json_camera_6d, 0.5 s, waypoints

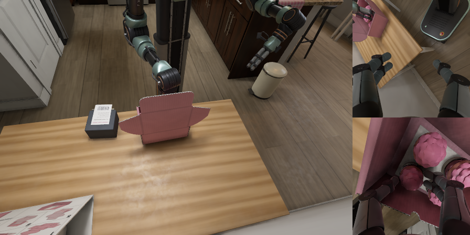R -34 -15 840, -3 54 84, -67 61 -42, 52, tips 0 -36 146, 12 34 147, -12 34 147. L 376 -255 852, -53 69 50, 45 -27 85, 88, tips 0 56 146, 12 -49 147, -12 -48 147. Base. Camera 1506, 6 -58 -81
{"right": {"position": [-0.034, -0.015, 0.840], "rotation": [0.741, 0.576, -0.345, -0.670, 0.611, -0.421], "gripper": 0.052, "thumb": [0.000, -0.036, 0.146], "index": [0.012, 0.034, 0.147], "middle": [-0.012, 0.034, 0.147]}, "left": {"position": [0.376, -0.255, 0.852], "rotation": [-0.719, -0.675, 0.166, 0.449, -0.268, 0.853], "gripper": 0.088, "thumb": [0.000, 0.056, 0.146], "index": [0.012, -0.049, 0.147], "middle": [-0.012, -0.048, 0.147]}, "base": [0.000, 0.000, 0.000]}

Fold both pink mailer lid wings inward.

{"right": {"position": [-0.031, -0.046, 0.797], "rotation": [0.741, 0.576, -0.344, -0.670, 0.611, -0.421], "gripper": 0.057, "thumb": [0.000, -0.037, 0.146], "index": [0.012, 0.036, 0.147], "middle": [-0.012, 0.036, 0.147]}, "left": {"position": [0.382, -0.245, 0.830], "rotation": [-0.837, -0.533, -0.126, 0.190, -0.497, 0.847], "gripper": 0.052, "thumb": [0.000, 0.040, 0.146], "index": [0.012, -0.027, 0.147], "middle": [-0.012, -0.026, 0.147]}, "base": [0.000, 0.000, 0.000]}
